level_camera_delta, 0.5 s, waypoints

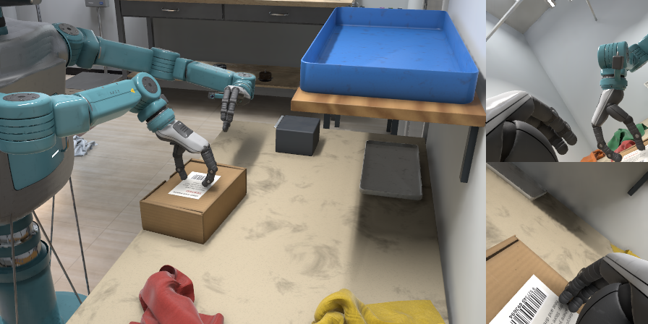R -111 527 1027, 4 100 6, 93 -1 -37, 43, tips 15 18 125, 21 76 125, 4 76 125. L -45 468 1215, -18 57 -80, -5 81 59, 31, tips 15 -24 124, 21 -70 125, 4 -70 126. Base. Camera 621, 0 43 90, 100 1 0

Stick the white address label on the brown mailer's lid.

R498500519t500500500i500500500m500500500 L500500500500500500501t500500500i500500500m500500499 B500500500
